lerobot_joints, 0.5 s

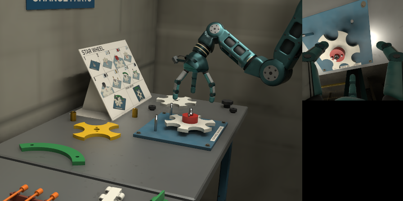R joints -2 14 106 36 -98 129, 467 76 125, 1 0 -100, -42 -91 -1, 134, tips 0 -76 152, 65 38 152, -65 38 153. Torso joints 786. Base. Camera -322 1293 485, 61 -75 -26, -77 -64 5
{"j1.pos": -1.7, "j2.pos": 14.3, "j3.pos": 106.4, "j4.pos": 35.5, "j5.pos": -97.9, "j6.pos": 128.8, "grip.pos": 91, "thumb_x.pos": 0.0, "thumb_y.pos": -75.8, "thumb_z.pos": 152.4, "index_x.pos": 65.1, "index_y.pos": 37.6, "index_z.pos": 152.4, "middle_x.pos": -65.2, "middle_y.pos": 37.6, "middle_z.pos": 152.7, "t1.pos": 786.3, "forward.pos": 0.0, "left.pos": 0.0, "turn_left.pos": 0.0}

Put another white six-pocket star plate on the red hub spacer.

{"j1.pos": -1.3, "j2.pos": 14.0, "j3.pos": 107.3, "j4.pos": 35.8, "j5.pos": -98.6, "j6.pos": 129.0, "grip.pos": 91, "thumb_x.pos": 0.0, "thumb_y.pos": -75.6, "thumb_z.pos": 152.4, "index_x.pos": 65.5, "index_y.pos": 37.6, "index_z.pos": 152.3, "middle_x.pos": -65.6, "middle_y.pos": 37.6, "middle_z.pos": 152.7, "t1.pos": 786.3, "forward.pos": 115.1, "left.pos": -13.1, "turn_left.pos": -13.4}
